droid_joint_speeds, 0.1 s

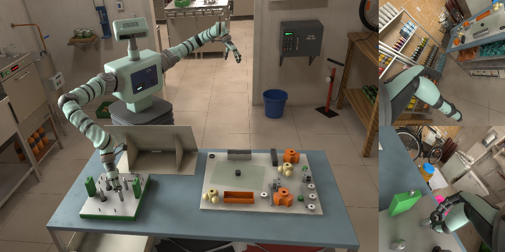R joints 77 85 -93 80 -120 48 -134, 553 -532 115, 2 3 -100, 85 -52 0, 25, tips 13 18 105, 20 56 106, 5 56 105. L joints -30 92 61 111 123 -95 46, 360 471 330, 0 0 -100, -100 0 0, 81, tips 13 10 103, 18 -89 104, 3 -89 105. Torso joints 301. Base. Camera 1523 -937 1003, -64 56 -53, 69 72 -9

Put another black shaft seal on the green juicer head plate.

[-0.07, -0.05, -0.01, -0.03, -0.04, -0.07, 0.09, 0.87, 0.000, 0.000, 0.000, 0.000, 0.000, 0.000, 0.000, 0.000, 0.000, 0.00, 0.00, 0.00, 0.00, 0.00, 0.00, 0.00, 0.00, 0.000, 0.000, 0.000, 0.000, 0.000, 0.000, 0.000, 0.000, 0.000, 0.000, 0.000, 0.000, 0.00]
